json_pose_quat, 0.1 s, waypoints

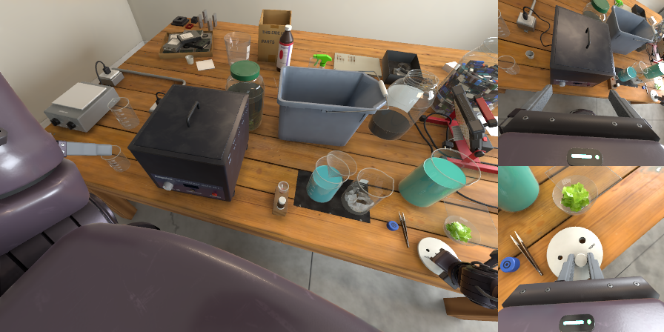R 493 -462 35, 53 -23 -82, -40 -91 0, 24. L 205 437 418, 67 -11 -73, 15 -95 28, 110. Base. Camera 118 31 728, 51 26 -82, 44 -90 0
{"right": {"position": [0.493, -0.462, 0.035], "rotation": [0.063, 0.933, -0.196, 0.295], "gripper": 0.024}, "left": {"position": [0.205, 0.437, 0.418], "rotation": [0.107, 0.922, 0.124, 0.350], "gripper": 0.110}, "base": [0.000, 0.000, 0.000]}

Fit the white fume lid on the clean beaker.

{"right": {"position": [0.498, -0.460, 0.045], "rotation": [0.064, 0.934, -0.193, 0.295], "gripper": 0.000}, "left": {"position": [0.206, 0.437, 0.418]}}
